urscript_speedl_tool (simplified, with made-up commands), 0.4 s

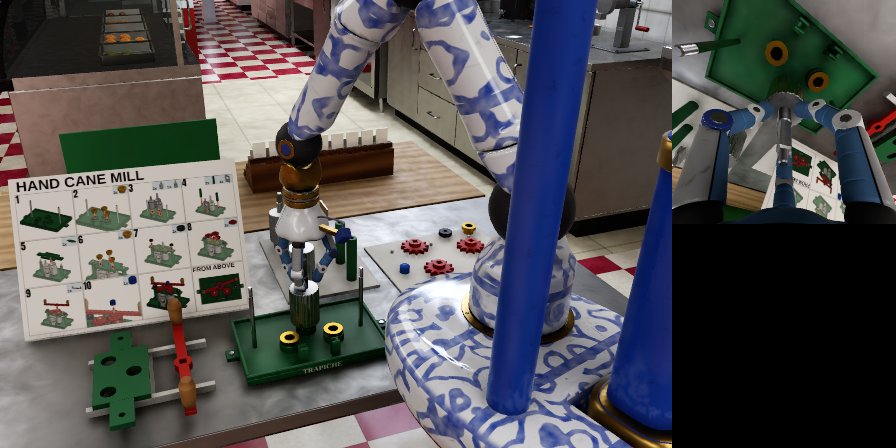R -62 563 925, 0 100 2, -94 1 -35, 27, tips 0 -21 146, 18 11 146, -19 12 146. Base. Camera 689, -1 44 90, 100 1 0

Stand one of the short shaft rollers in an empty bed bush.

speedl(in_tool([-0.003, -0.002, -0.100, 0.00, 0.00, 0.00]), a=5)
rq_move(206)
set_thumb([0.000, 0.000, 0.000])
set_index([0.000, 0.000, 0.000])
set_middle([0.000, 0.000, 0.000])
set_base([0.000, 0.000, 0.000])
